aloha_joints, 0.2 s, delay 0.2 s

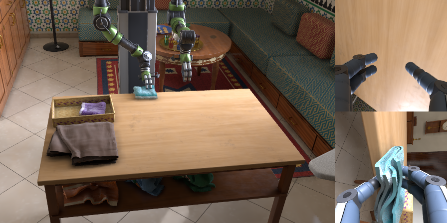R joints -86 -7 61 -43 -60 110, 297 22 15, 97 -1 -25, 25 0 97, 15, tips 0 -15 145, 12 17 147, -12 16 146. L joints -2 -13 109 0 -106 1, 429 212 142, 50 -1 -87, -87 1 -50, 47, tips 0 33 146, 12 -31 147, -12 -32 147. Torso joints 778. Base. Camera 2204 -292 1036, -83 19 -52, 19 98 5
[-0.028, -0.224, 1.901, 0.006, -1.851, 0.021, 0.38, 0.000, 0.033, 0.146, 0.012, -0.031, 0.147, -0.012, -0.032, 0.147, -1.500, -0.127, 1.069, -0.744, -1.040, 1.927, 0.12, 0.000, -0.015, 0.145, 0.012, 0.017, 0.147, -0.012, 0.016, 0.146, 0.778, 0.000, 0.000, 0.000]

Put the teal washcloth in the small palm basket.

[-0.028, -0.224, 1.901, 0.006, -1.851, 0.021, 0.38, 0.000, 0.033, 0.146, 0.012, -0.031, 0.147, -0.012, -0.032, 0.147, -1.487, -0.160, 1.152, -0.703, -1.060, 1.869, 0.00, 0.000, -0.011, 0.144, 0.012, 0.013, 0.146, -0.012, 0.012, 0.145, 0.778, 0.000, 0.000, 0.000]
